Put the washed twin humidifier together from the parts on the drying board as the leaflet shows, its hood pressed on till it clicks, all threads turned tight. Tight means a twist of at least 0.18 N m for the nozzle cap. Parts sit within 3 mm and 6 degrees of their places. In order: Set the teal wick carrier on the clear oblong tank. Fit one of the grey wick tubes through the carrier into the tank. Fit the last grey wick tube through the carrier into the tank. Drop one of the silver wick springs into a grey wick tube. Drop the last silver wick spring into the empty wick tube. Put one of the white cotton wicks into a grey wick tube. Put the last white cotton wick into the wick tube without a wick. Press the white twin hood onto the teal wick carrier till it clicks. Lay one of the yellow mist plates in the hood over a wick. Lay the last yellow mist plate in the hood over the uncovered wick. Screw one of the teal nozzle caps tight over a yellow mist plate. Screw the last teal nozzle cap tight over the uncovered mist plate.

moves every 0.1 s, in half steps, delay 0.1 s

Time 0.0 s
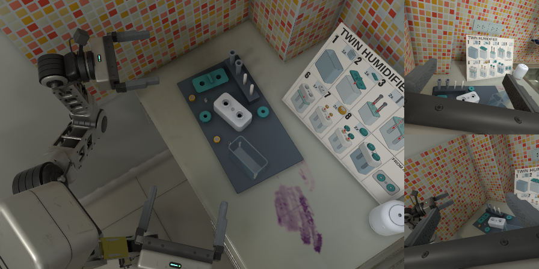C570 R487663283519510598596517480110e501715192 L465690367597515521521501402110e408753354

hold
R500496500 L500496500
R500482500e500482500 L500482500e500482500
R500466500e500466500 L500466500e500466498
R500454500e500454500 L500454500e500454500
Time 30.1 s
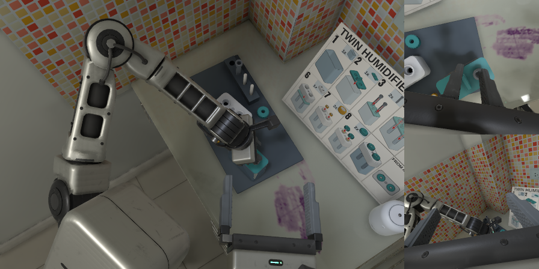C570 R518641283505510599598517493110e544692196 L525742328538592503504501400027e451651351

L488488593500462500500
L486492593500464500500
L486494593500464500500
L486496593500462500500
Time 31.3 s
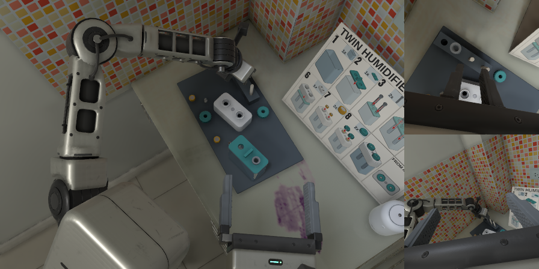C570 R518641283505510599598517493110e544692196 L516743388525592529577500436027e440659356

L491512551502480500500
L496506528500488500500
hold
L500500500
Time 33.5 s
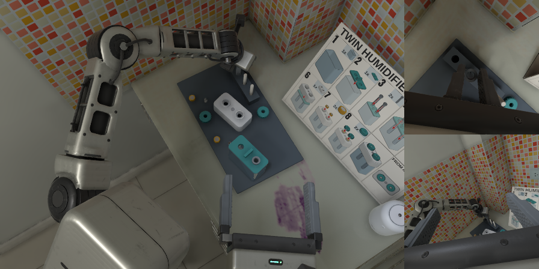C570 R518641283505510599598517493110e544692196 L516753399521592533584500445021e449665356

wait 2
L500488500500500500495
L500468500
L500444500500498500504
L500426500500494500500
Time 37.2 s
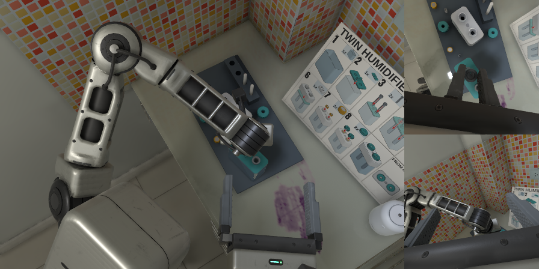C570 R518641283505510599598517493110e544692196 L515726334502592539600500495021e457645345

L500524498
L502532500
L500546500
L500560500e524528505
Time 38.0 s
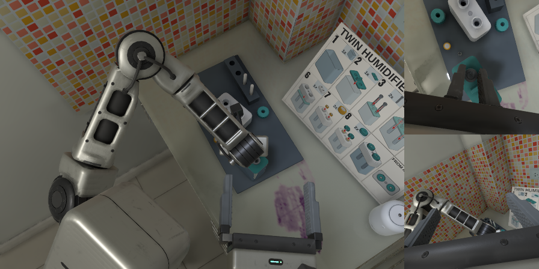C570 R518641283505510599598517493110e544692196 L515746334502592539600500495021e465653346

L500514500
hold
hold
L500500500500500500510
L500500500500500500506
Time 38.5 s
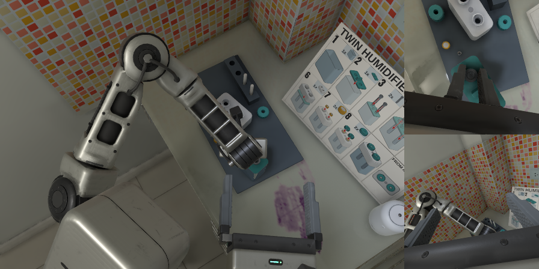C570 R518641283505510599598517493110e544692196 L515748334502592539600500495021e466655346

hold
hold
L500496500
L498480502
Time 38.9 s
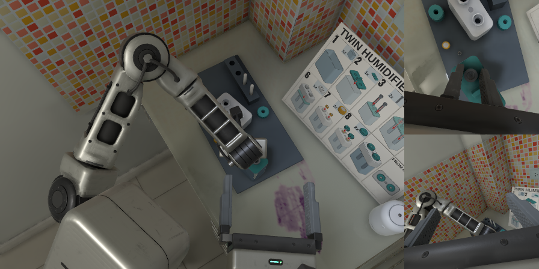C570 R518641283505510599598517493110e544692196 L515748334502592539600500495027e466655346

L494466510
L478478538502504500500
L458498567504510499500
L449506583504512499500
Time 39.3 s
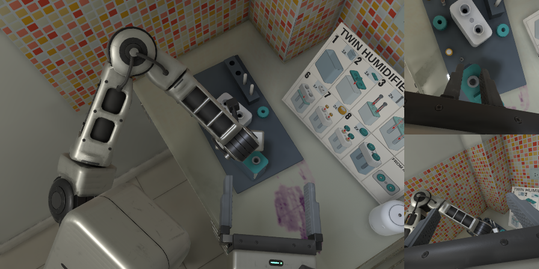C570 R518641283505510599598517493110e544692196 L512744339503592540600500493027e461652347

L445504586504512499500
L445502586504512501500e398530531
L447504586504512501500e399540525
L450520581504514499500e406550519
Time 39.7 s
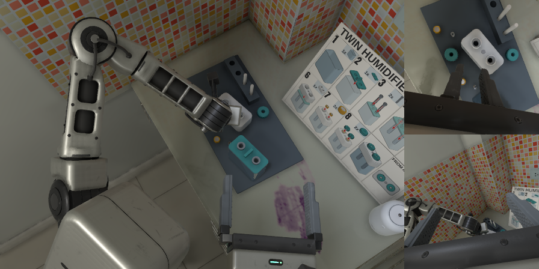C570 R518641283505510599598517493110e544693196 L500745358507591541599500484027e441657355

L455540574504514499500e421556514
L464562559506512499500
L473576545506512499500
L482570529504510501500
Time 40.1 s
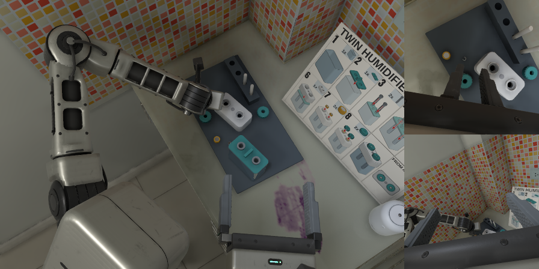C570 R518641283505510599598517493110e544693196 L492755372512589543597499474027e424668358

L487552517502508502500
L496526509
hold
hold
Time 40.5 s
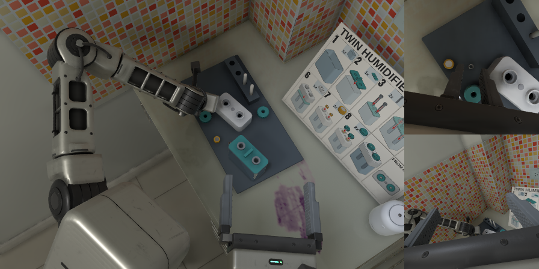C570 R518641283505510599598517493110e544692196 L490764376514589544595501469027e425671359

hold
L502508502
L503516505500500498500
L504518509
L502518510
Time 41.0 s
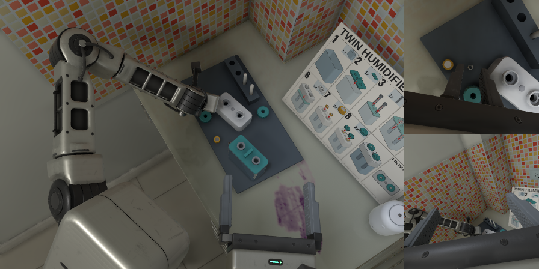C570 R518641283505510599598517493110e544692196 L490766376514589544595500469027e426672359

L504516507
L504516509
L504514507
L501514506
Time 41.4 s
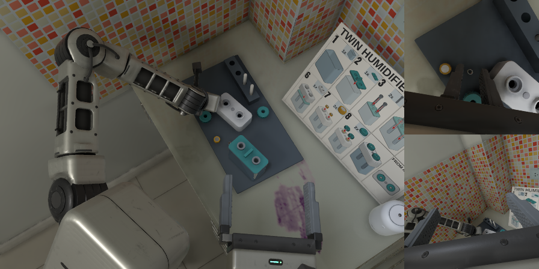C570 R518641283505510599598517493110e544692196 L491769378514589544595500469027e430672360

L501508504
hold
hold
L498500502
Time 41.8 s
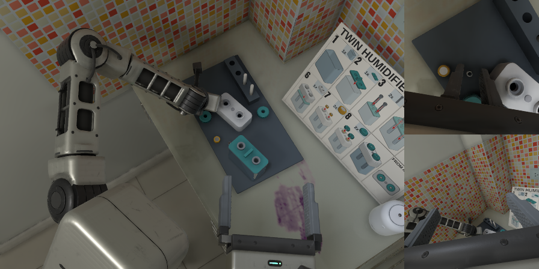C570 R518641283505510599598517493110e544692196 L491770379515589543595499469027e431672360

L499496504500498502500
L500494502
hold
hold
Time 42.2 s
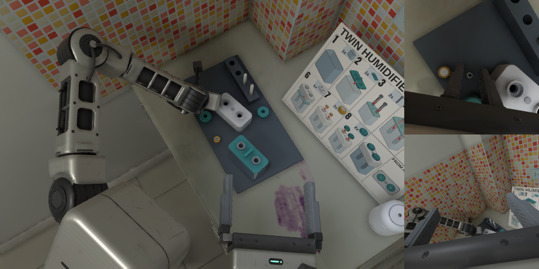C570 R518641283505510599598517493110e544692196 L491770379514589544595500470027e430672360

hold
L500500500500500500495
hold
L500500500500500500495
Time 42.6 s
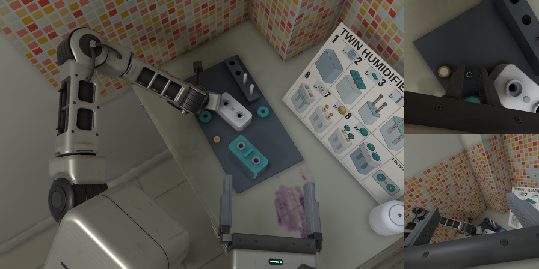C570 R518641283505510599598517493110e544692196 L491770379514589544595500470022e430672360

hold
L500502500
L498506500
L498510500
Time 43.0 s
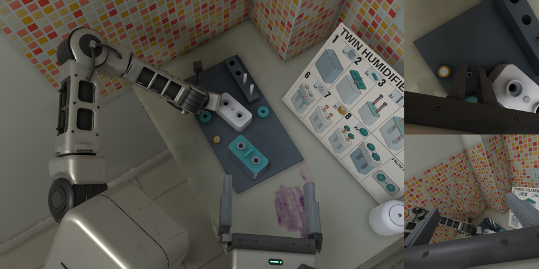C570 R518641283505510599598517493110e544692196 L491770379514589544595500470017e431672360

L498508500
L500504500
hold
hold
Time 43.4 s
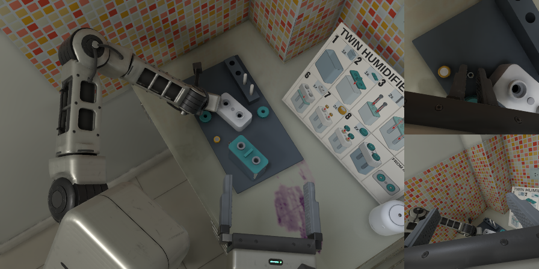C570 R518641283505510599598517493110e544692196 L491771379514589544595500470017e431672360

L500500500500500500497
hold
L500500500500500500497
hold
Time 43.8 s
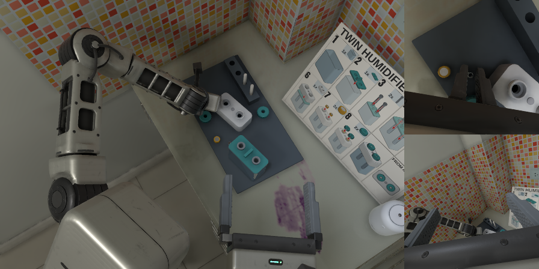C570 R518641283505510599598517493110e544692196 L491771379514589544595500470011e431672360

L500500500500500500497
hold
L500496500500500500497
L503476495500504500500
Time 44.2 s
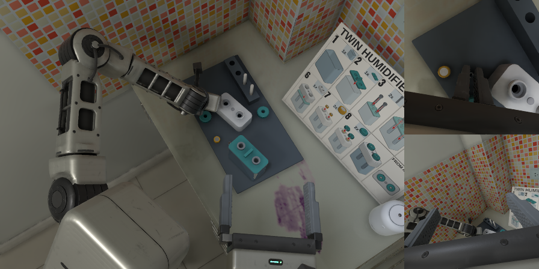C570 R518641283505510599598517493110e544692196 L491771379514589544595500470008e431672360

L506450488500506500500
L511424477500512500500
L519410467500516500500
L524404460500520500500
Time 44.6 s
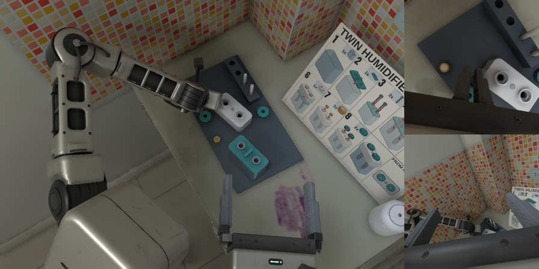C570 R518641283505510599598517493110e544692196 L493759375517589543593499463008e424671359

L526408451500522502500e482474492
L535426435500522502500
L544446423500522502500
L550472411500520500500
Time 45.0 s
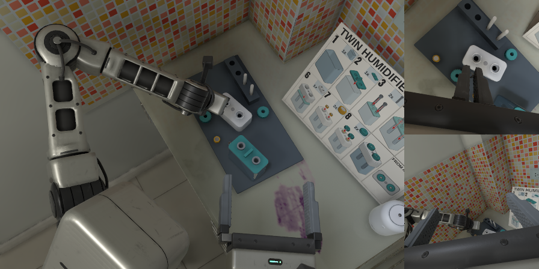C570 R518641283505510599598517493110e544692196 L499741363523589540586500449008e421666357

L552488404500520500500
L552498402498520500500
L554502402498520500500
L552504400498520498500
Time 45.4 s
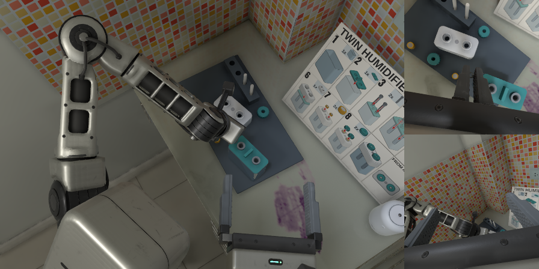C570 R518641283505510599598517493110e544692196 L510739343529589536578501437008e438654354

L550504405498520498500
L541510425500516500500
L529516448500512500500
L514512472498508498500
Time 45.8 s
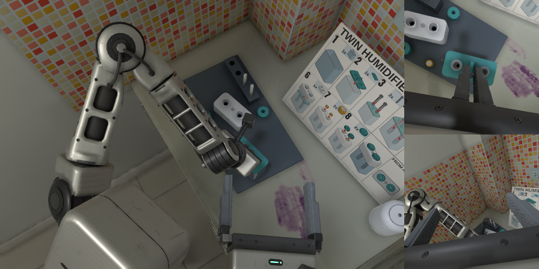C570 R518641283505510599598517493110e544692196 L520741324533589532568501427008e460649346

hold
hold
hold
L519504502
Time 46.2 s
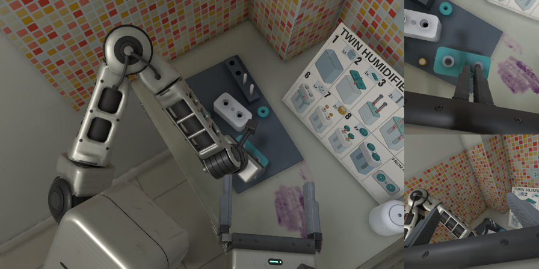C570 R518641283505510599598517493110e544692196 L520741323534589530567499426008e460650346

L533510503502500500500
L527516502
L513518501
L502516500
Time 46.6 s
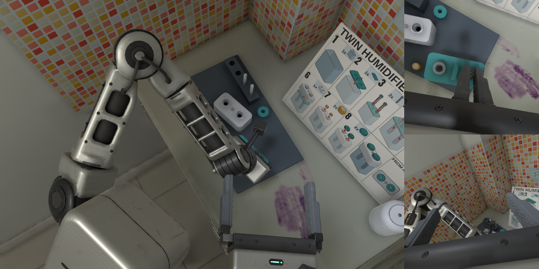C570 R518641283505510599598517493110e544692196 L525744323534589531567500426008e464651345

L500514500
L500510500
hold
hold
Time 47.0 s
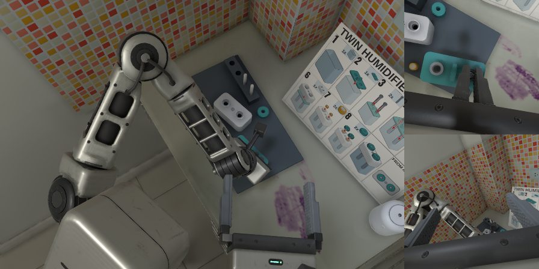C570 R518641283505510599598517493110e544692196 L525746323534589531567500426008e466652345

hold
L500500500500500500512
hold
hold
hold
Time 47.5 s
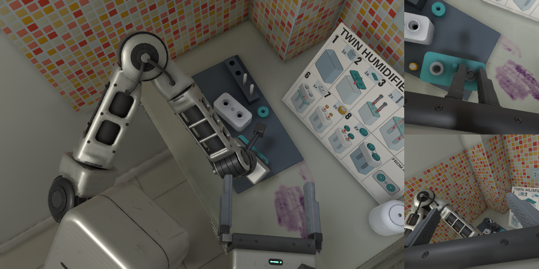C570 R518641283505510599598517493110e544692196 L525746323534589531567500426020e466652345

L500488502
L498468502500502500500
L490464510500512500500
L479476525500524500500
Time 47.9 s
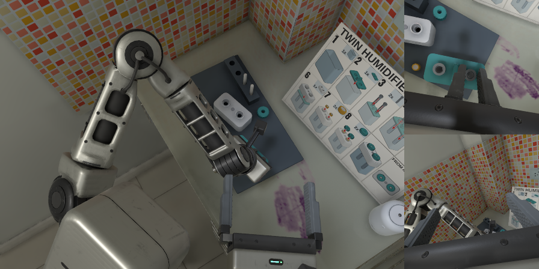C570 R518641283505510599598517493110e544692196 L525742323535589530566500425020e464651345

L471492535500532502500
L468496538500536500500
L468498538500538500500
L465498536500536500500
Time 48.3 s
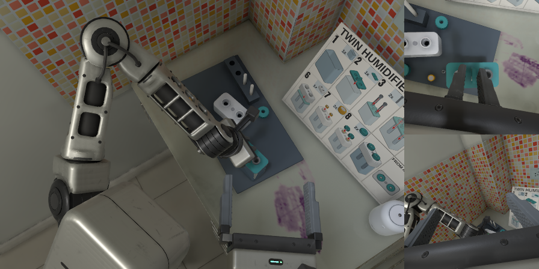C570 R518641283505510599598517493110e544692196 L519740331541589521546500411020e449651351

L466500538500536502500
L466500538500536502500
L466502538500538500500
L467504536500538500500
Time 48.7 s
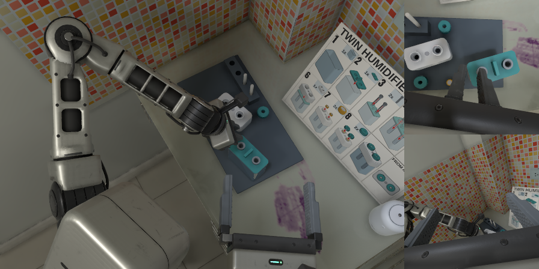C570 R518641283505510599598517493110e544692196 L511740340545589508518500402020e424660356

L472512529500538500500
L480522519500538500500
L486534511502538500500
L493546504502538502500
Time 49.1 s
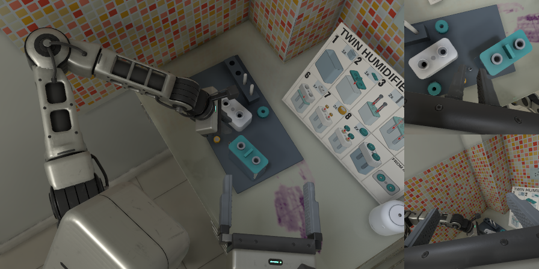C570 R518641283505510599598517493110e544692196 L506743344546589496493499400020e415667357

L496554499500536502500
L498556498500536500500
L499554496500538500500
L499554496502538500500
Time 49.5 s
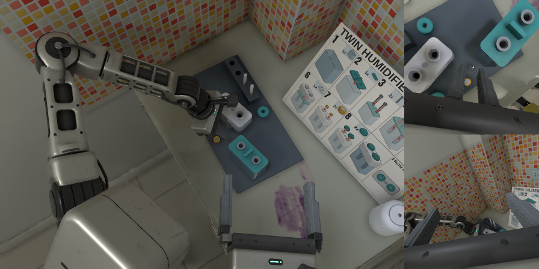C570 R518641283505510599598517493110e544692196 L505755344543589485467500406020e417673358

L499548496502532500500
L498538498500526500500
L500522498500516500500
L500510498500508500500
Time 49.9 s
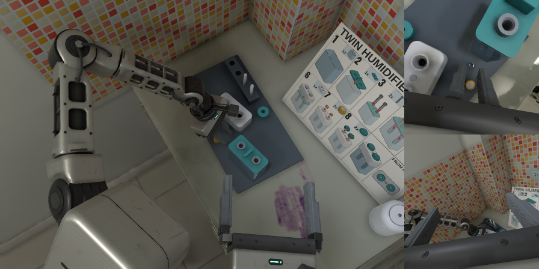C570 R518641283505510599598517493110e544692196 L505764344538589476447500415020e425673359

hold
hold
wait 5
L502508498500500500506
L505516497
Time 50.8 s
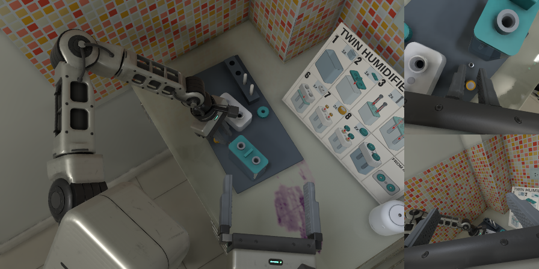C570 R518641283505510599598517493110e544692196 L505765343538589475446500416020e426673360

L507520496
L507518496
L505518497
L507516496500500498500
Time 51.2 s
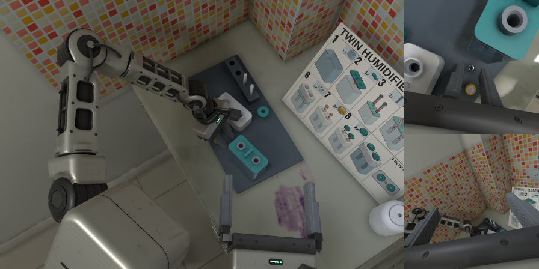C570 R518641283505510599598517493110e544692196 L506768342538589475446500416026e430673360

L507514496e522494499
L505512497
hold
L500504500
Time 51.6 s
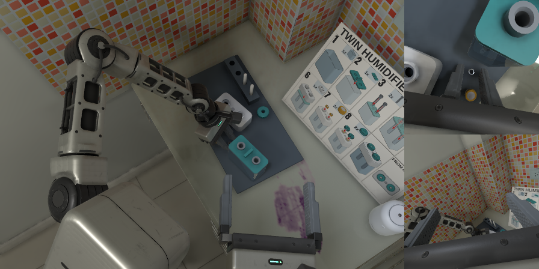C570 R518641283505510599598517493110e544692196 L508772342538589475446500416026e435673360

L500502500
hold
L500500500500500500497
hold
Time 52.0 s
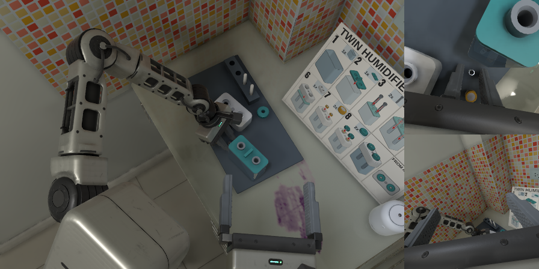C570 R518641283505510599598517493110e544692196 L508772342539589475446500416026e435673360

L500500500500498500497
hold
L500498500500500500497
hold
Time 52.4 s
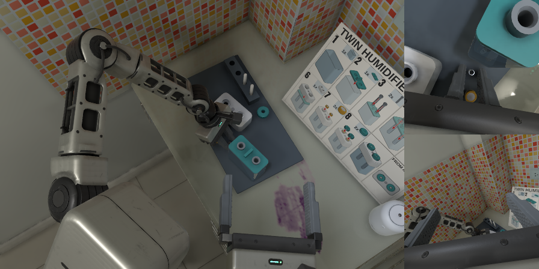C570 R518641283505510599598517493110e544692196 L508772342539589475446500416020e435673360

L500500500500500500497
hold
L500500500500500500497
L500500500
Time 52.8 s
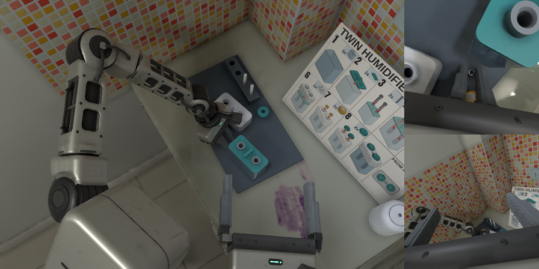C570 R518641283505510599598517493110e544692196 L508772342539589475446500416011e435673360

L500500500500500500497
hold
hold
Le496504501
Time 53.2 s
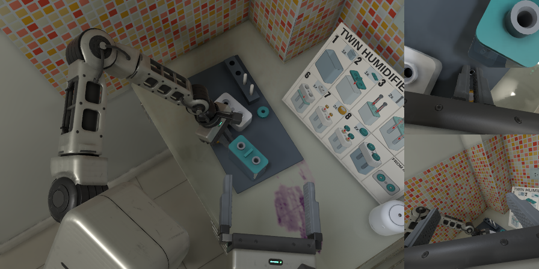C570 R518641283505510599598517493110e544692196 L508772342539589475446500416008e435673360

L500500500500500500497e492514502
L500500500500500500507e482514502
L500484500500496500500e476512501
L500464500500492500500e467500499
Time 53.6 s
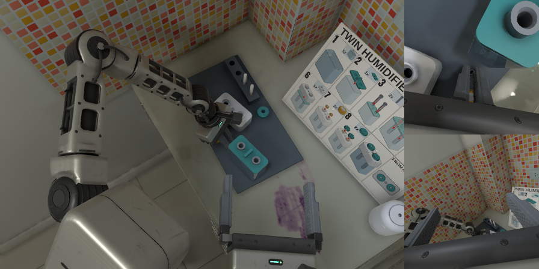C570 R518641283505510599598517493110e544693196 L508772342539589475446500416008e433675360

L500450502500480500500e467488497
L501446504500470500500e460488495
L503442503500466500500e460492495
L503442503500464500500
